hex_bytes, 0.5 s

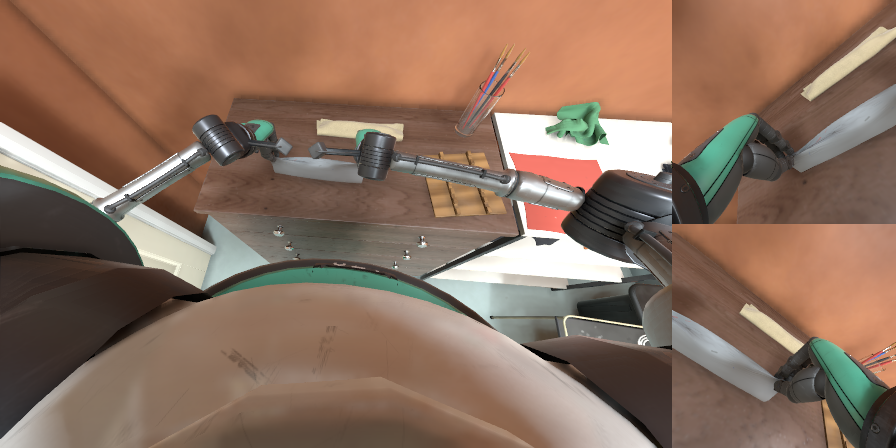R 63 475 368, 1 99 12, 11 -12 99, 0, tips 15 39 125, 21 52 126, 4 50 125, -12 47 122, -28 49 110. L -168 476 394, 1 99 11, -12 11 -99, 0, tips 15 -39 124, 22 -53 126, 4 -51 125, -12 -47 122, -27 -49 109. Base. Head 9 66. Camera 720, 0 92 38, 100 0 0

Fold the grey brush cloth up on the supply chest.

8006A58ED74D804801FFF8008008008008008008008008008008008008008008008079558F08A48117FFFFF800800800800800800800800800800800800800800800800800800800800
